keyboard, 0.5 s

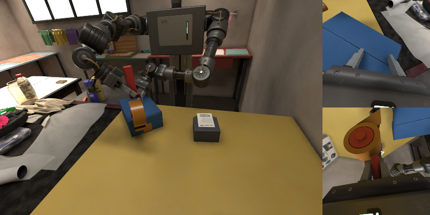R -139 277 549, 67 74 10, -32 16 93, 22. L -199 446 815, -56 62 -55, -70 0 72, 70. Base. Camera 1366, -4 54 84, 100 8 0

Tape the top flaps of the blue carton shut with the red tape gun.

R> d41 f21 w15 i7 q5 j2 x22
